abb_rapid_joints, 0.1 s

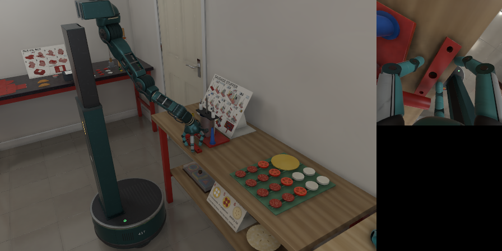R joints 66 35 38 42 -60 99, 335 -428 15, 0 0 -100, -100 4 0, 72, tips 0 -44 153, 38 22 152, -39 22 152. Torso joints 782. Base. Camera -345 -1714 906, 40 79 -46, 88 -48 -5
MoveAbsJ [66.4,35.1,37.6,41.6,-60.4,98.5], vmax, fine, tool0;
g_MoveTo 72.2;
Set_thumb [0.0,-44.4,152.8];
Set_index [38.0,22.0,152.3];
Set_middle [-38.9,22.4,152.3];
Set_torso [781.7];
Set_base [0.0,0.0,0.0];

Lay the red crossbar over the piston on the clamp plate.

MoveAbsJ [66.5,35.2,37.0,41.9,-60.1,98.0], vmax, fine, tool0;
g_MoveTo 72.3;
Set_thumb [0.0,-45.1,152.7];
Set_index [38.4,21.9,152.5];
Set_middle [-38.4,22.4,152.5];
